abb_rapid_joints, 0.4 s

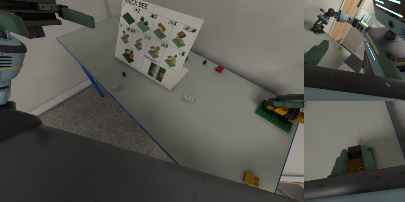R joints 108 73 -82 86 -58 57 -60, 574 -409 73, 34 58 -74, 86 -51 0, 30. L joints 68 52 2 118 -36 78 -18, 377 223 361, -16 -98 -7, -94 13 33, 110. Torso joints 314. Base. Camera 210 18 450, 52 14 -84, 26 -97 0
T_ROB_R: MoveAbsJ [107.6,73.4,-82.1,85.6,-58.0,57.0,-60.2], vmax, fine, tool0;
T_ROB_R: g_MoveTo 30.3;
T_ROB_L: MoveAbsJ [68.1,51.9,1.7,117.8,-35.9,78.2,-18.4], vmax, fine, tool0;
T_ROB_L: g_MoveTo 110.0;
Set_torso [314.1];
Set_base [0.0,0.0,0.0];

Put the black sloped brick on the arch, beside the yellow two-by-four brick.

T_ROB_R: MoveAbsJ [107.8,73.5,-82.0,85.7,-58.1,57.2,-60.0], vmax, fine, tool0;
T_ROB_R: g_MoveTo 0.3;
Set_base [-0.1,0.3,0.0];
